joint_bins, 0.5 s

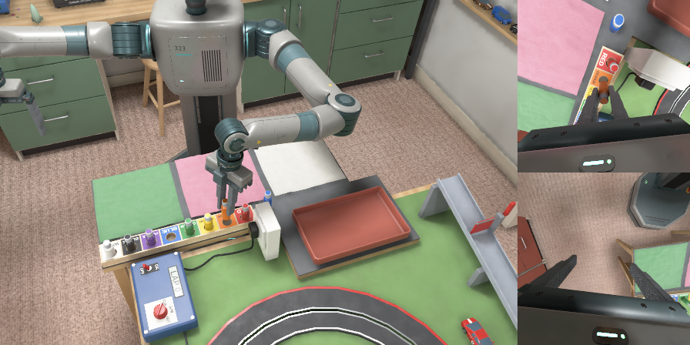R joints 124 77 -96 109 -73 113 -145, 449 -502 232, 0 0 -100, 0 100 0, 128. L joints 90 28 -79 98 88 -93 28, 636 86 96, 10 -10 -99, 67 74 0, 24. Torso joints 557. Camera 1424 136 1130, -66 4 -75, 4 100 1

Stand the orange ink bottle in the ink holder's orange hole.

128 128 128 128 128 128 128 255 125 128 127 128 125 130 128 41 128
